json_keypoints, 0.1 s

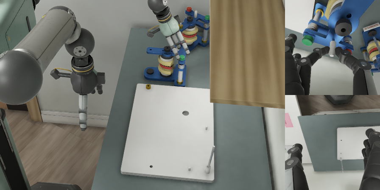R 351 -134 379, 0 0 -100, 0 100 0, 126, tips 0 -75 145, 23 74 147, 0 74 147, -23 74 147. L 612 449 189, 39 8 -92, -31 95 -5, 7, tips 0 13 144, 23 -78 145, 0 -12 146, -23 -78 145. Base. Camera 585 -939 1223, -6 72 -70, 100 9 0
{"right": {"points": [351.0, -133.5, 498.7, 350.6, -206.7, 378.8, 350.7, -60.6, 378.6], "thumb": [0.0, -75.3, 145.1], "index": [23.0, 73.6, 146.7], "middle": [0.0, 73.6, 146.7], "ring": [-23.0, 73.6, 146.7]}, "left": {"points": [565.0, 440.3, 298.7, 607.5, 462.4, 187.8, 616.0, 436.4, 189.3], "thumb": [0.0, 13.1, 144.2], "index": [23.0, -77.7, 145.1], "middle": [0.0, -11.9, 146.3], "ring": [-23.0, -78.0, 145.2]}, "base": [0.0, 0.0, 0.000]}

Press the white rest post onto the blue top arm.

{"right": {"points": [351.1, -133.4, 498.6, 350.6, -206.6, 378.7, 350.7, -60.5, 378.6]}, "left": {"points": [564.4, 440.4, 296.1, 608.0, 459.0, 185.4, 614.2, 440.0, 186.4], "thumb": [0.0, -6.3, 135.3], "index": [23.0, -78.4, 144.6], "middle": [0.0, 19.1, 129.3], "ring": [-23.0, -77.9, 145.3]}}
